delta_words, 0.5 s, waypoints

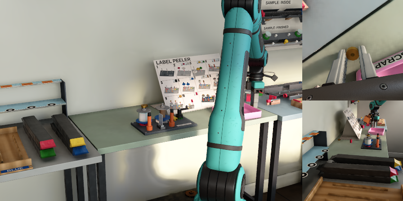R 482 547 1770, 0 100 1, 7 0 -100, 21. Camera 568, 0 28 96, 100 1 0

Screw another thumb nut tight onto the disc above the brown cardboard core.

R left 78 up 58 near 35 ccw 17 close 8
